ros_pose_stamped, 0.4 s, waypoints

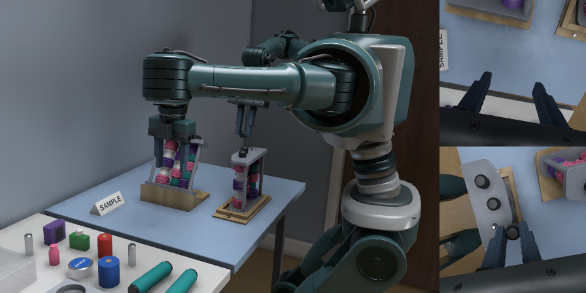R 310 -67 209, 2 26 -96, 100 -8 0, 19. L 427 147 153, 1 0 -100, -100 9 -1, 60. Base. Camera -58 1092 510, 34 -90 -28, -93 -36 4
right_pose: {position: {x: 0.3100, y: -0.0671, z: 0.2095}, orientation: {x: -0.727, y: -0.673, z: -0.096, w: 0.091}}
right_gripper: {position: 0.0195}
left_pose: {position: {x: 0.4273, y: 0.1474, z: 0.1528}, orientation: {x: -0.673, y: 0.739, z: -0.003, w: 0.005}}
left_gripper: {position: 0.0601}
base: {forward: 0.0000, left: 0.0000, turn_left: 0.000}

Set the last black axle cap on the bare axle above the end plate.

right_pose: {position: {x: 0.2818, y: -0.0601, z: 0.2001}, orientation: {x: -0.727, y: -0.674, z: -0.096, w: 0.091}}
right_gripper: {position: 0.0078}
left_pose: {position: {x: 0.4270, y: 0.1474, z: 0.1527}, orientation: {x: -0.673, y: 0.739, z: -0.003, w: 0.005}}
base: {forward: 0.0001, left: 0.0001, turn_left: 0.000}
